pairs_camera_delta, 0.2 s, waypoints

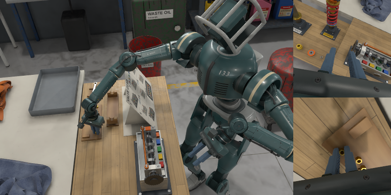R -279 190 1624, 5 73 69, -93 -22 30, 12. L 177 229 1095, -69 67 28, -33 -64 70, 29. Base. Camera 1257, -5 -73 -68

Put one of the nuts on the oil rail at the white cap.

R: position x=+0 y=-8 z=-9 rotation rx=+0.0 ry=-0.2 rz=-0.2 grip=-12 | base forward=+0 left=+0 turn_left=+0.0
